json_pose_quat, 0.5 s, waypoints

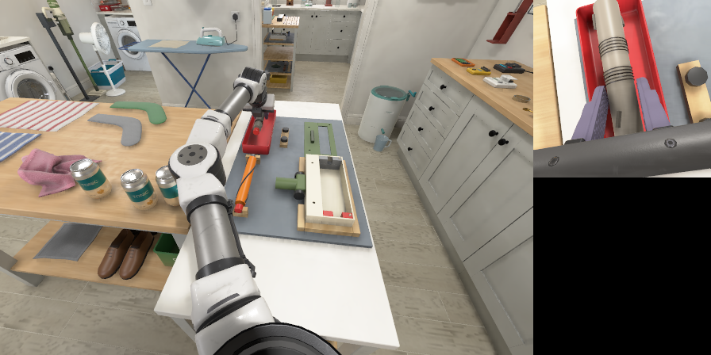R 1044 125 99, 60 -1 -80, -1 -100 0, 33. Base. Camera 253 10 513, 73 9 -68, 12 -99 0
{"arm": {"position": [1.044, 0.125, 0.099], "rotation": [0.002, 0.949, -0.004, 0.317], "gripper": 0.033}, "base": [0.000, 0.000, 0.000]}

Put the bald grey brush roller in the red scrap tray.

{"arm": {"position": [1.045, 0.126, 0.059], "rotation": [0.007, 0.949, -0.003, 0.316], "gripper": 0.000}}
